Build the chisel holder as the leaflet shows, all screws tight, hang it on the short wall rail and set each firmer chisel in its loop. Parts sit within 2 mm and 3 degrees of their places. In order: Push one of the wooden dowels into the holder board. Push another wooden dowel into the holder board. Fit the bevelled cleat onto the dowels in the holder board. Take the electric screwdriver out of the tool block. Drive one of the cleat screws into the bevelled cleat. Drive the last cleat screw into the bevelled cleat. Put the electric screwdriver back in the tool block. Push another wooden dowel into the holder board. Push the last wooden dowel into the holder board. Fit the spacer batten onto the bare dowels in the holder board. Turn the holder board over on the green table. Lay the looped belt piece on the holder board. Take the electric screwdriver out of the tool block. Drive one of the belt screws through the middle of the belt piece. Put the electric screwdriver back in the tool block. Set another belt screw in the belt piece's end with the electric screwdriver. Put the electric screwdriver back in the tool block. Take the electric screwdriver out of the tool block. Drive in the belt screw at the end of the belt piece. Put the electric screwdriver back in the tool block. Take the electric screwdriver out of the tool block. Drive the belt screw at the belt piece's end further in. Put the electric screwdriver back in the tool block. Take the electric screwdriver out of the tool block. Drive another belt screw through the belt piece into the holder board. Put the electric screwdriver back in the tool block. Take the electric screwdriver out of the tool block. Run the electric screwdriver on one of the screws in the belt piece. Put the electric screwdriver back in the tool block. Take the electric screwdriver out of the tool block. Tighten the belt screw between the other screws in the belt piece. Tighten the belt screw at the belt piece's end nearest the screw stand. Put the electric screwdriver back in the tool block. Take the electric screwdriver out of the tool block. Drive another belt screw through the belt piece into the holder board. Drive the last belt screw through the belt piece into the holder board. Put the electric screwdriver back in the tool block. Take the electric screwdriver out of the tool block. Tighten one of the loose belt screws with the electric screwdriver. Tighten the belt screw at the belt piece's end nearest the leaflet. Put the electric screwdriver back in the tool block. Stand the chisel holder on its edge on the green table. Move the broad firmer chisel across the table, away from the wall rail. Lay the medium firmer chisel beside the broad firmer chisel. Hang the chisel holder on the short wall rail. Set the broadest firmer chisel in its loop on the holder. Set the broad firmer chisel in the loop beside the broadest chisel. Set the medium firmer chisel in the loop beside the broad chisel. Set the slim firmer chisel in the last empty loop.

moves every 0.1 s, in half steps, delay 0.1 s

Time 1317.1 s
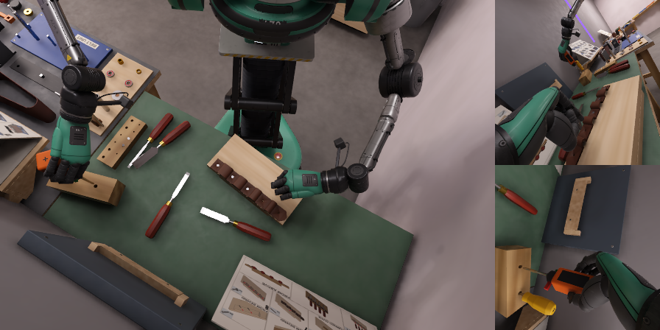C570 R403664307429567478534506406037t515523624i521575625m504575625r487575622l472573609e400597413 L534699307450587499587550501000t521456581i518452624m506456574r490460566l478461560e620670376

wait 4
L500498500
hold
L500498500
hold
hold
R500508502498500501500
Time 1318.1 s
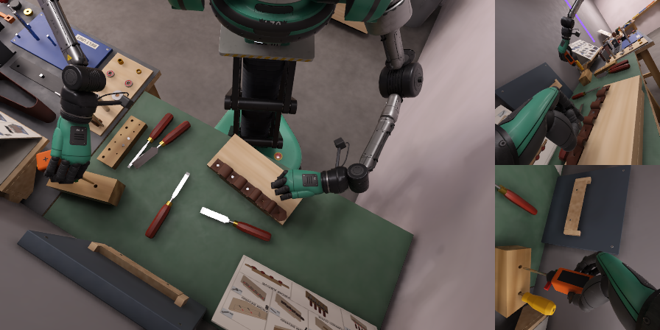C570 R403664307429567478534506406037t515523624i521575625m504575625r487575622l472573609e400597413 L534699306450587499587550501000t521456581i518452624m506456574r490460566l478461560e620670376

R500518502495500503500
R501522502t499521495r500497500
R500516502
R500514502
R502514500
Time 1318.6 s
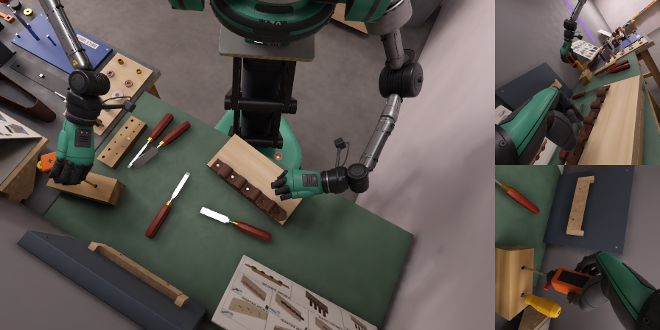C570 R403668307428566477534504406037t515523624i521575625m504575625r487574622l472573609e399600413 L534699306450587499587550501000t521456581i518452624m506456574r490460566l478461560e620670376

hold
hold
R500498500
hold
R502502500
R501520502
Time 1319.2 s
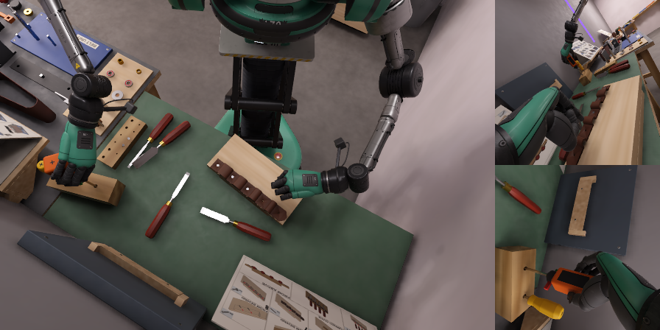C570 R403670307428566477534504406037t515523624i521575625m504575625r487574622l472573609e399602412 L534699306450587499587550501000t521456581i518452624m506456574r490460566l478461560e620670376

R501540502
R501558504500500498500
R499570504t508523494r501496499
R497552497
R500520498t505523493i499489498
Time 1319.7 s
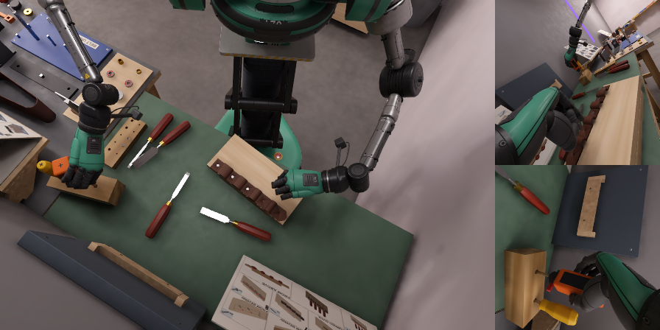C570 R403681308428566477534504406037t510522624i522574625m504574625r488574622l472573609e398608411 L534699307450587499587550501000t521456581i518452624m506456574r490460566l478461560e620670376

R504506501
R504506501t503523494
hold
Rt501522494
hold
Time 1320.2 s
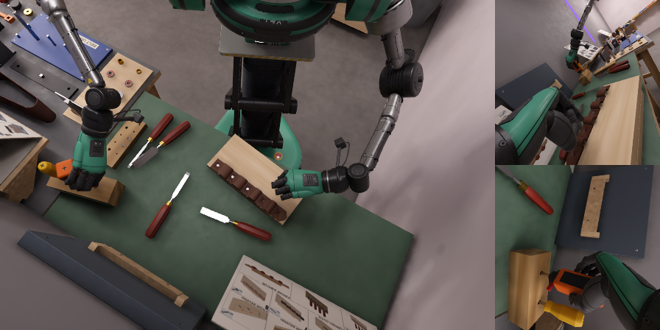C570 R404683308428566477534504406037t511523624i521575625m504575625r488574622l472573609e397612410 L534699307450587499587550501000t521456581i518452624m506456574r490460566l478461560e620670376

hold
hold
hold
Rt500522494
R500496498
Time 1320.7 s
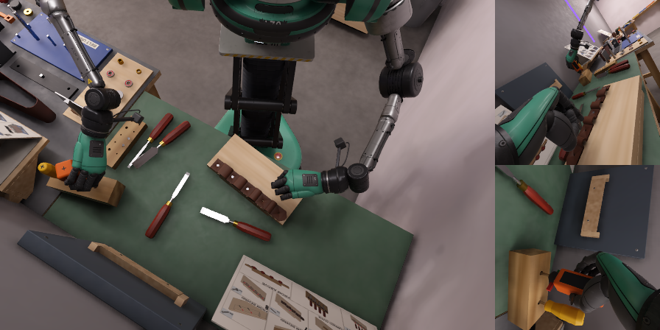C570 R403683307428566477534504406037t510523624i521575625m504575625r488574622l472573609e397612410 L534699306450587499587550501000t521456581i518452624m506456574r490460566l478461560e620670376

hold
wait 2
R502498500t500511498i500494499m500497499r500498500l500499500
Rt501500500i500500501m500499500r500499500l500499500
Rt500499500i500501500m500501500r500501500l500501500
Rt500499500i500502500m500502500r500502500l500502500
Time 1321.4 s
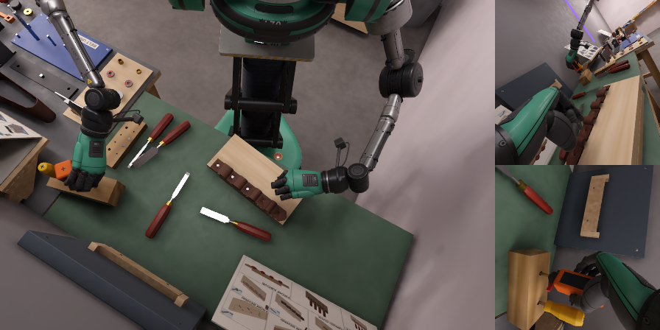C570 R403683307428566477534504406039t509521624i522575625m504575625r488574622l472573609e397612410 L534699306450587499587550501000t521456581i518452624m506456574r490460566l478461560e620670376

Rt499499500i500502500m500503500r500503500l500503500
Rt499498500i500503500m500503500r500503500l500504500
Rt501491500i500508500m500508500r500508500l500511500
Rt503486500i500513500m500512500r500512500l500512500
Rt504487500r500511499l501509500
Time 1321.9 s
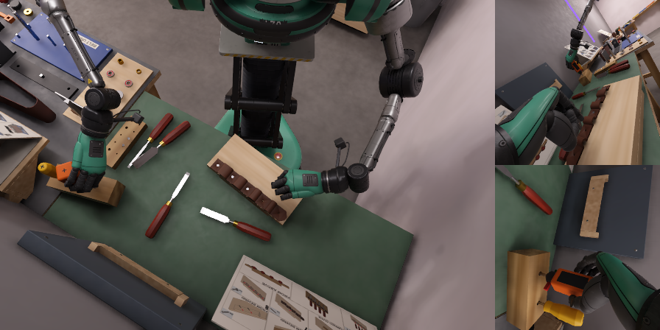C570 R404683307428566477534504406048t510517624i522580625m504580625r488579622l472580609e397612410 L534699306450587499587550501000t521456581i518452624m506456574r490460566l478461560e620670376

Rt504492500i499504500m500505500
Rl500502499
Rt501499500l499503499
Rl499503499
hold
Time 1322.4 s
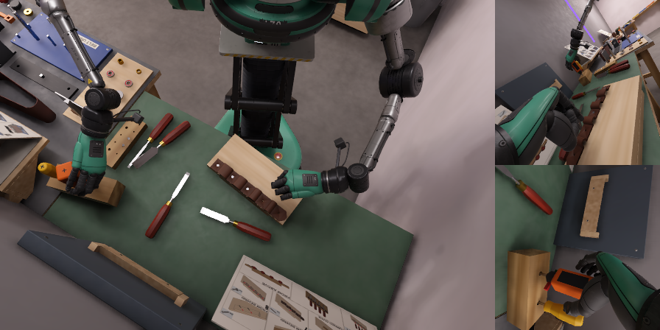C570 R404683307428566477534504406071t515504624i521589626m504589626r488590621l473589609e397612410 L534699306450587499587550501000t521456581i518452624m506456574r490460566l478461560e620670376

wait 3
R498500500
hold
hold
R500500502
hold
R506494501
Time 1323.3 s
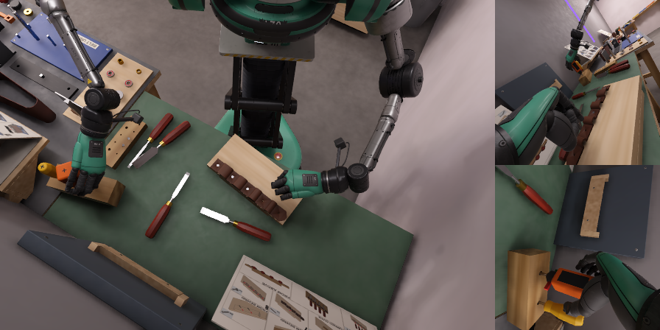C570 R403683307428566477534504406071t515504624i521589626m504589626r488590621l473590609e397612410 L534699306450587499587550501000t521456581i518452624m506456574r490460566l478461560e620670376

R533468510
R565444519500500502500
R593456524497496505500
R608486521493494511500
R610518519493492513500
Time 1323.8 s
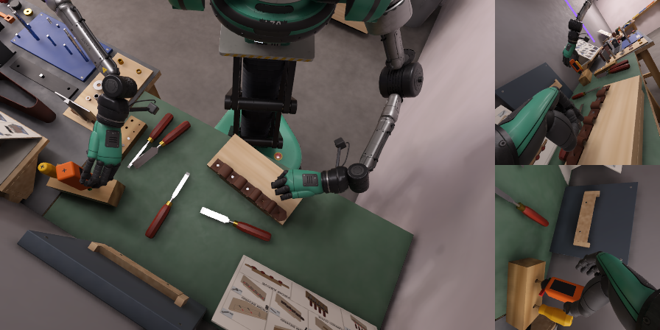C570 R418675311427563474536503407070t514504624i521589626m504589626r488590621l473590609e398610410 L534699307450587499587550501000t521456581i518452624m506456574r490460566l478461560e620670376

R611534515493492513500
R609542515493492515500
R612542514491492514500
R612540514491492514500
R613540516491492514500
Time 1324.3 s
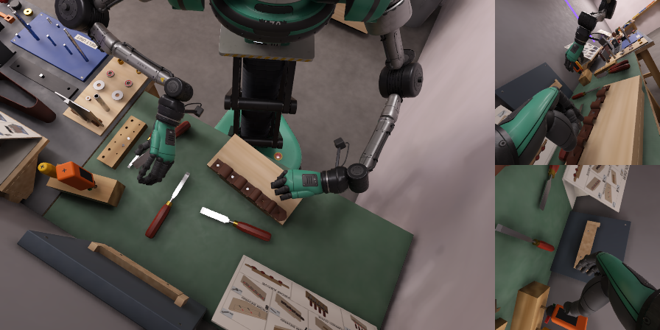C570 R447684314422552465542501409070t514504624i521589626m504589626r488590621l473590609e405646405 L534699306450587499587550501000t521456581i518452624m506456574r490460566l478461560e620670376

R611542515493490515500
R611542515493490515500
R609542515491490514500e581568478
R605542516491492514500e577556479
R577552512493494511500
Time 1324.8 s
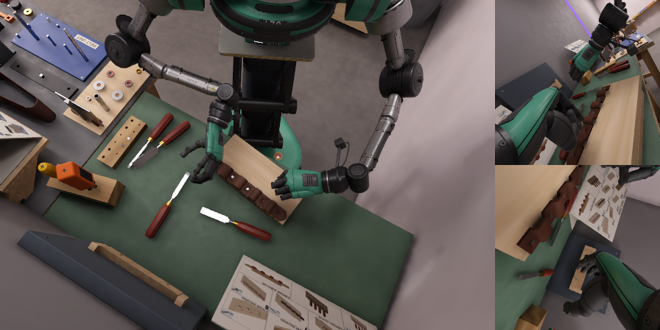C570 R476694318419538455549500413070t514504624i521589626m504589626r488590621l473590609e425671399 L534699306450587499587550501000t521456581i518452624m506456574r490460566l478461560e620670376

R545560508497496505500
R518542504
R503516503500498500500
hold
hold
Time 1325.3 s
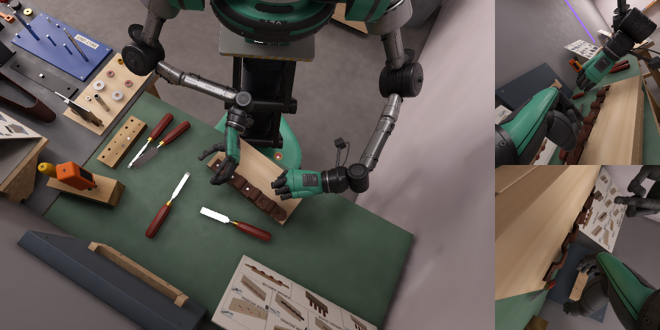C570 R484703319419534452551500414070t514504624i521589626m504589626r488590621l473590609e435677398 L534699306450587499587550501000t521456581i518452624m506456574r490460566l478461560e620670376

hold
B496501500
B486506500
R501498502 B474511500
B466514500
B467513500
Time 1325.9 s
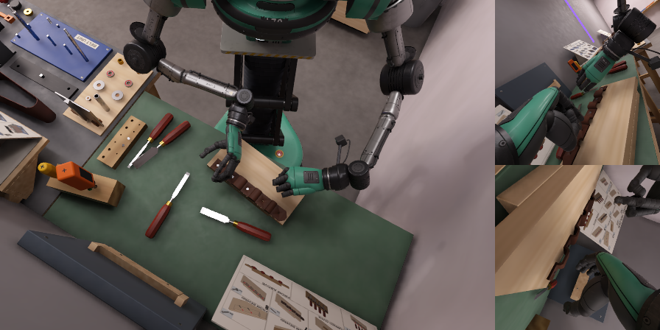C570 R486704323419535452551500414070t514504624i521589626m504589626r488590621l473590609e437677404 L536700310450587499587550502000t521456581i518452624m506456574r490460566l478461560e622670381

B476510500
hold
hold
hold
hold
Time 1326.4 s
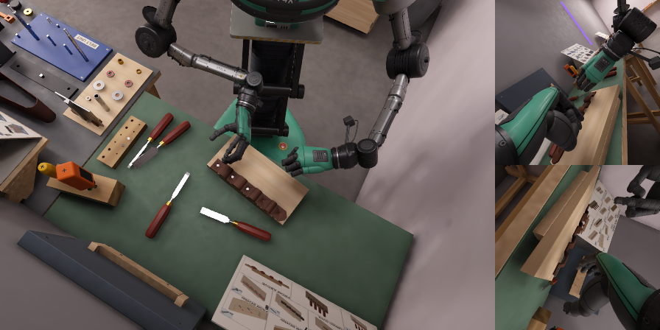C570 R492703334419534452551500414070t514504624i521589626m504589626r488590621l473590609e442677413 L541699322450586499586550501000t521456581i518452624m506456574r490460566l478461560e627670391

hold
hold
hold
hold
hold
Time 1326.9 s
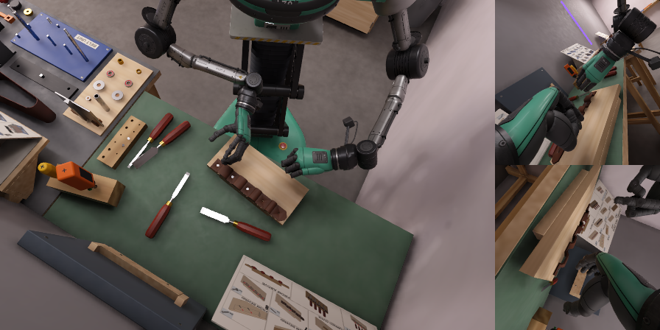C570 R492703334419534452551500414070t514504624i521589626m504589626r488590621l473590609e442677413 L541699322450586499586550501000t521456581i518452624m506456574r490460566l478461560e627670391

hold
R482466498498498501500 L478510532501500488500
R458438494497496503500 L453522561500500475500
R425442487494492507500 L438528574501500469500
R401464483491488510500 L439528570501500469500
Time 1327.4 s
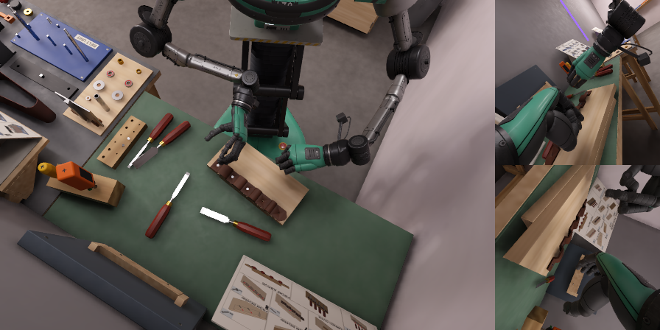C570 R488697333420533450552500415070t515504624i521589626m504589626r488590621l473590609e437675413 L537702327457590499590543502000t521456581i518452624m506456574r490460566l478461560e628669392

R390476481489486512500 L453532553499502477500
R390478481490488510500 L472536533499502485500
R390478481491488510500 L490526516
R390478481491488512500
R388478480491488512500
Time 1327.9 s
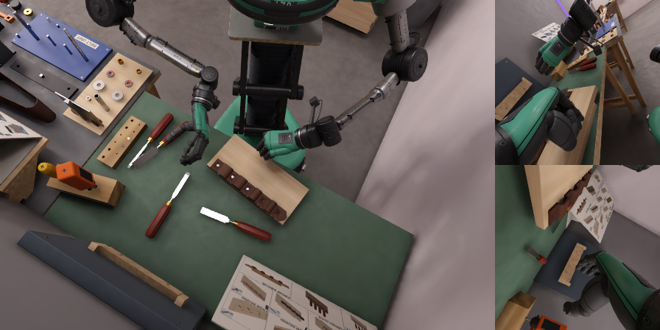C570 R460689328423521439562498421070t515504624i521589626m504590626r488590621l473590609e415652420 L527710339474597499597526501000t521456581i518452624m506456574r490460566l478461560e626671391

R386480478491488510500
R386476478490488510500
R386476478489488512500
R390478479491488512500
R394486480491488510500 L500500500
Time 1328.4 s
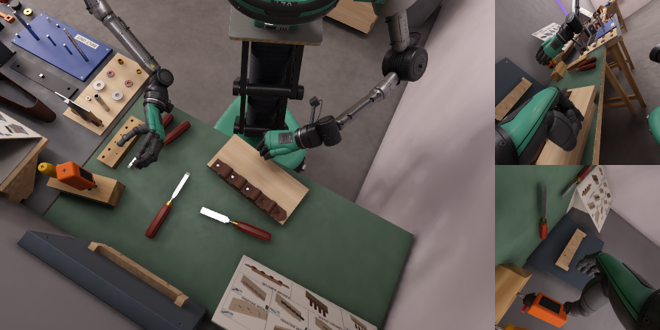C570 R431683322429507429571498429070t515504624i521589626m504590626r488590621l473590609e405626425 L527710339474597499597526501000t521456581i518452624m506456574r490460566l478461560e626671392

R412510473494490507500
R433534468497494503500
R463530475
hold
hold
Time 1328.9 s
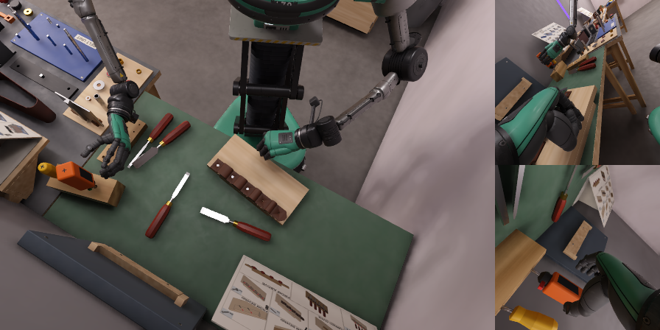C570 R411686315435500424576500435070t515504624i521589626m504590626r488590621l473590609e405624425 L527710339474597499597526501000t521456581i518452624m506456574r490460566l478461560e626671392

hold
hold
hold
hold
hold
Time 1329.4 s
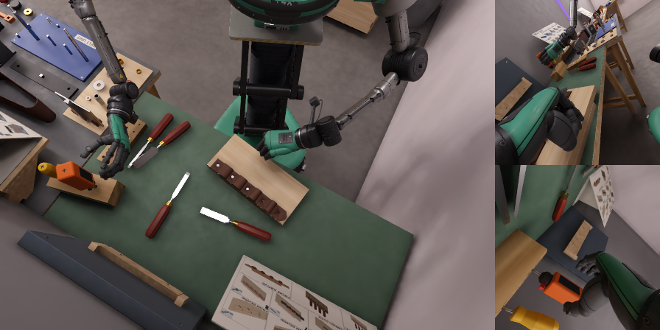C570 R411686315435500424576500435070t515504624i521589626m504590626r488590621l473590609e405624425 L527710339474597499597526501000t521456581i518452624m506456574r490460566l478461560e626671392

L500522498
L499542496500498500500
L496538491
L491520484500500500500
L489506477
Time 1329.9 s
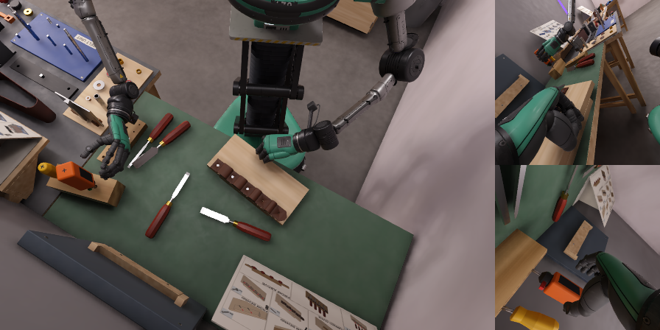C570 R411686315435500424576500435070t515504624i521589626m504590626r488590621l473590609e405624425 L527717338474597499597526502000t521456581i518452624m506456574r490460566l478461560e624672392

L486502472
L485500468
L483500467
L485498468
L486496470
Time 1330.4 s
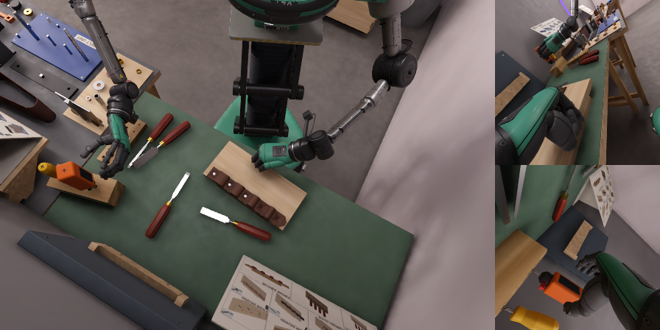C570 R411686315435500424576500435070t515504624i521589626m504590626r488590621l473590609e405624425 L523718331474597500597526501000t521456581i518453624m506456574r490460566l478461560e618673387

L491484484
L499470498
L503464505
L503466505
L501478504
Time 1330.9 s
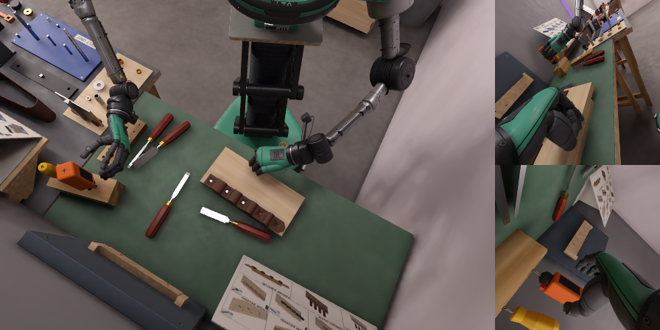C570 R411686315435500424576500435070t515504624i521589626m504590626r488590621l473590609e405624425 L522713328474597499597526501000t521456581i518453624m506456574r490460566l478461560e616672384

hold
hold
hold
hold
R482504479 L509476488499500504500
R464510461 L519458472500500508500
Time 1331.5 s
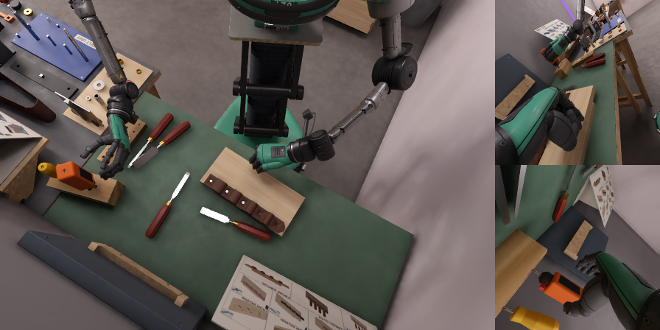C570 R411686315435500424576500435070t515504624i521589626m504590626r488590621l473590609e405624425 L522710329474597500597526501000t521456581i518452624m506456574r490460566l478461560e617671384

R459514454 L533460448499500512500
R463512457500500502500 L541476429500500516500
R466506461 L548482417501500521500
R467500464 L552484416501500523500
R470500469e506516483 L552484418499500522500
